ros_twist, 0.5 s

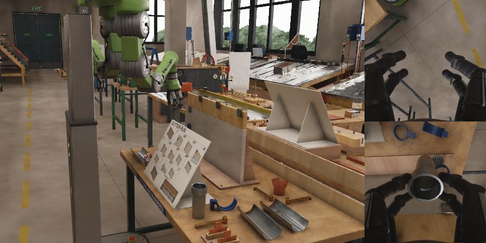R 406 163 296, 13 0 -99, 0 100 0, 44, tips 18 -30 146, 18 30 146, -18 29 146, -18 -29 146. L 31 589 345, 0 0 -100, -82 57 0, 66, tips 19 41 146, 18 -41 146, -18 -40 147, -18 41 147. Base. Camera -281 -1626 647, 37 90 -22, 93 -37 2

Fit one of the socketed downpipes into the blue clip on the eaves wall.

right_twist: {linear: {x: 0.103, y: 0.108, z: -0.019}, angular: {x: -0.03, y: 0.00, z: 0.02}}
right_gripper: {position: 0.029}
right_thumb: {thumb_x: 0.000, thumb_y: 0.000, thumb_z: 0.000}
right_index: {index_x: 0.000, index_y: 0.000, index_z: 0.000}
right_middle: {middle_x: 0.000, middle_y: 0.000, middle_z: 0.000}
right_ring: {ring_x: 0.000, ring_y: 0.000, ring_z: 0.000}
left_twist: {linear: {x: 0.001, y: 0.000, z: 0.000}, angular: {x: 0.00, y: 0.00, z: 0.00}}
left_gripper: {position: 0.065}
left_thumb: {thumb_x: 0.000, thumb_y: 0.000, thumb_z: 0.000}
left_index: {index_x: 0.000, index_y: 0.000, index_z: 0.000}
left_middle: {middle_x: 0.000, middle_y: 0.000, middle_z: 0.000}
left_ring: {ring_x: 0.000, ring_y: 0.000, ring_z: 0.000}
cmd_vel: {linear: {x: 0.000, y: 0.000}, angular: {z: 0.000}}
